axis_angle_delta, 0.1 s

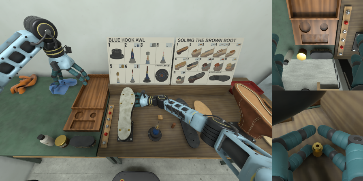R 578 47 36, 30 90 -31, 95 -31 0, 1, tips 19 -10 129, 19 8 128, -19 15 131, -19 -16 131. L 497 314 286, 0 0 -100, 0 -100 0, 112, tips 19 66 131, 19 -66 131, -19 -66 131, -19 66 131. Base. Camera 133 3 625, 67 1 -74, 2 -100 0

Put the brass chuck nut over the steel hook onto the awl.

right position: -1.0 -3.1 0.8; rotation: 0.69 0.22 0.69 0.3; gripper: 0.3; thumb: 0.0 0.1 -0.1; index: 0.0 -0.1 -0.1; middle: 0.0 -0.9 -0.4; ring: 0.0 1.0 -0.4
left position: 0.0 0.0 0.0; rotation: 0.76 -0.65 -0.01 0.1
base: 0.0 0.0 0.0
